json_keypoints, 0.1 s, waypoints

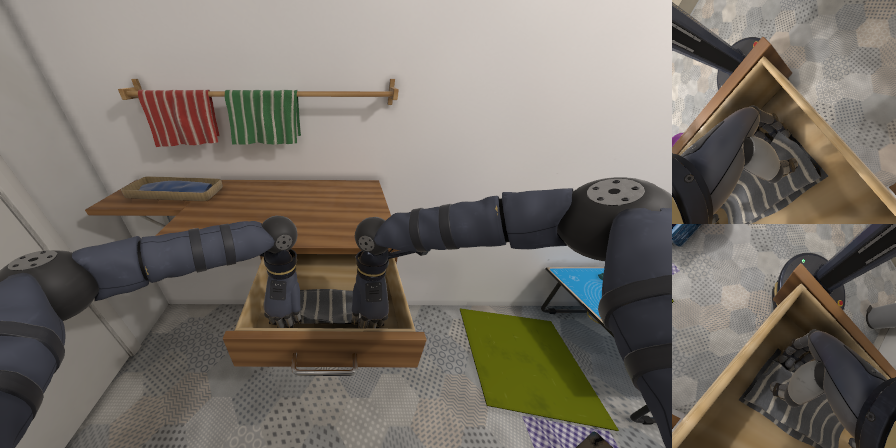R 537 -86 717, 50 3 -87, -86 -5 -50, 33, tips 15 23 124, 21 71 126, 4 70 125, -13 75 123, -28 74 110. L 542 127 717, 50 -5 -87, 86 -10 50, 35, tips 15 -22 124, 22 -72 125, 4 -73 125, -13 -69 122, -29 -73 110. Base. Head 0 33. Camera 139 0 1217, 84 0 -54, 0 -100 0
{"right": {"points": [476.8, -90.2, 820.5, 559.4, -84.7, 729.7, 513.8, -87.6, 703.4], "thumb": [15.2, 22.7, 124.0], "index": [21.1, 70.5, 125.9], "middle": [4.3, 70.4, 125.2], "ring": [-13.5, 74.5, 122.6], "little": [-28.5, 74.5, 110.1]}, "left": {"points": [482.1, 133.4, 820.6, 565.5, 124.1, 730.5, 518.2, 129.6, 703.0], "thumb": [14.8, -22.1, 124.2], "index": [21.8, -71.6, 125.1], "middle": [4.0, -72.7, 125.5], "ring": [-12.8, -68.9, 122.1], "little": [-28.6, -73.5, 110.1]}, "base": [0.0, 0.0, 0.000], "head": [0.001, 0.575]}

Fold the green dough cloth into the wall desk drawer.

{"right": {"points": [476.5, -89.4, 819.6, 563.1, -83.7, 731.3, 510.6, -87.0, 700.6], "thumb": [15.0, 18.9, 124.0], "index": [20.6, 74.9, 125.4], "middle": [3.6, 75.3, 124.7], "ring": [-12.2, 75.2, 121.6], "little": [-27.2, 77.3, 108.7]}, "left": {"points": [482.3, 133.4, 819.4, 568.9, 123.9, 731.5, 516.7, 129.9, 700.6], "thumb": [14.8, -19.1, 124.2], "index": [20.4, -74.8, 125.5], "middle": [3.5, -75.4, 124.8], "ring": [-12.8, -74.9, 121.1], "little": [-27.3, -76.4, 109.6]}, "head": [-0.006, 0.576]}
